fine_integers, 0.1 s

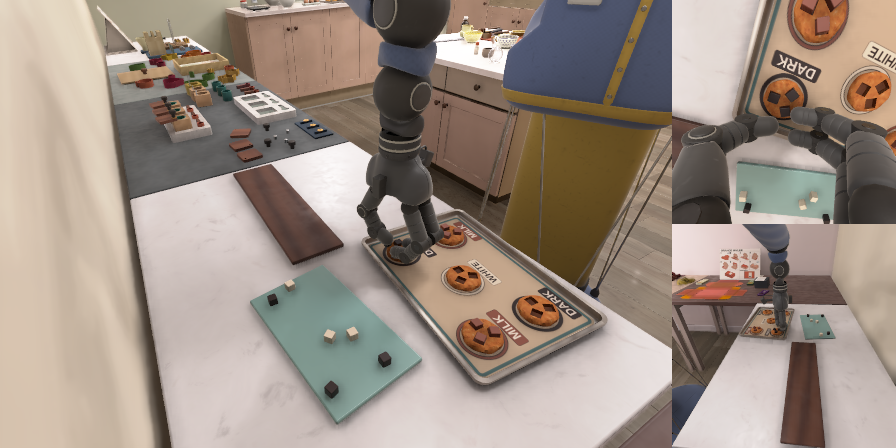R 734 -119 813, 0 1 -100, 12 99 1, 12, tips 0 -18 159, 15 17 160, -15 16 160. Camera 1164 145 1219, -60 -55 -58, -66 75 -5
73393,-11922,81273,-1857,-31351,-144,1198,0,-1802,15892,1517,1669,15989,-1517,1623,16006

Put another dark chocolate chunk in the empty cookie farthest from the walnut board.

75217,-12772,83042,-2946,-31227,-32,1205,0,-1748,15914,1517,1683,15981,-1517,1656,16009
